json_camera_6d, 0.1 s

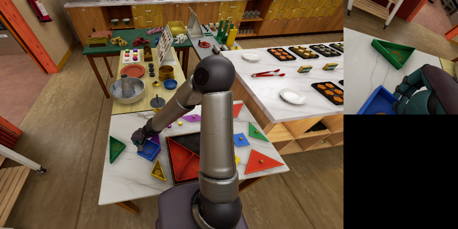R -168 173 791, 8 66 74, -94 -21 28, 0, tips 15 40 124, 23 54 125, 5 52 125, -10 42 56, -22 42 51. Base. Camera 825, 0 -65 -76
{"arm": {"position": [-0.168, 0.173, 0.791], "rotation": [-0.344, 0.717, -0.606, -0.936, -0.209, 0.285], "gripper": 0.000, "thumb": [0.015, 0.040, 0.124], "index": [0.023, 0.054, 0.125], "middle": [0.005, 0.052, 0.125], "ring": [-0.010, 0.042, 0.056], "little": [-0.022, 0.042, 0.051]}, "base": [0.000, 0.000, 0.000]}

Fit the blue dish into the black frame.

{"arm": {"position": [-0.100, 0.170, 0.795], "rotation": [-0.393, 0.697, -0.600, -0.916, -0.242, 0.319], "gripper": 0.000, "thumb": [0.017, 0.057, 0.118], "index": [0.022, 0.047, 0.122], "middle": [0.005, 0.044, 0.121], "ring": [-0.011, 0.042, 0.056], "little": [-0.021, 0.041, 0.052]}, "base": [0.000, 0.000, 0.000]}
